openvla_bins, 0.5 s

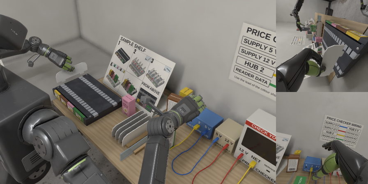R 173 61 950, 19 18 97, 75 -66 -2, 96, tips 15 -12 123, 21 106 124, 4 106 125, -13 107 122, -28 104 102. L -370 -132 1414, 58 30 76, -63 -43 65, 0, tips 15 -40 124, 24 -53 125, 7 -53 125, -10 -43 56, -22 -42 51. Base. Camera 887, 0 -80 -61

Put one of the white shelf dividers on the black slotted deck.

128 128 128 128 128 128 255 128 128 128 128 128 128 128 128 128 128 128 128 128 128 128 126 137 138 128 128 128 0 128 128 128 128 128 128 128 128 128 128 128 128 128 128 128 128 128 128
